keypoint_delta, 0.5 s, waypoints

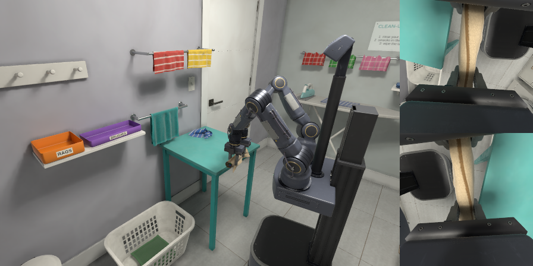R 273 713 1287, 1 100 -1, -86 1 51, 29. L 211 714 1186, 0 100 0, 86 0 -51, 30. Base. Camera 796, 0 40 92, 100 -1 0

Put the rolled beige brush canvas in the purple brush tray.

R501500500495499502502499498 L500500500497499501505499497 B524526460
